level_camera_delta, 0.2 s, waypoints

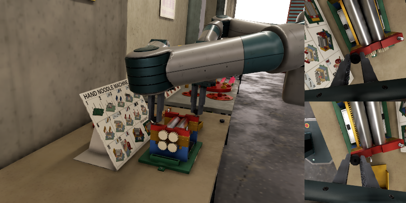R 208 316 1016, 0 100 0, -69 0 72, 25. L 26 316 900, 0 100 0, 82 0 -58, 25. Base. Camera 483, 1 27 96, 100 -5 0

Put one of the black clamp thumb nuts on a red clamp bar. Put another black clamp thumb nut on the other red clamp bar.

R500506500500500500475 L500505500500500500491 B500500500
